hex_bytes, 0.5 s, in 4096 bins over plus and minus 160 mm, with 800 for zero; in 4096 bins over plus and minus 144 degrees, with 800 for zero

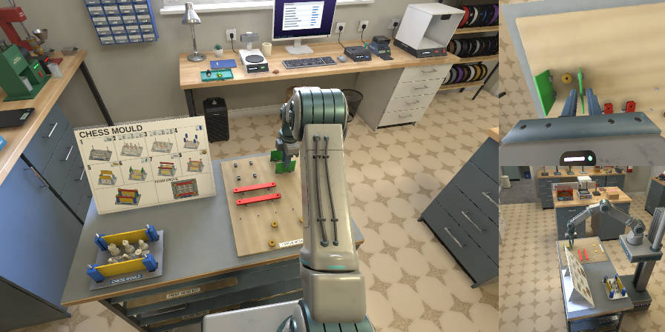R 145 680 700, 0 100 0, 21 0 -98, 18. Base. Camera 747, 0 71 71, 100 0 0

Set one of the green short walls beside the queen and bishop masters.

800800800800800800FFF800800800
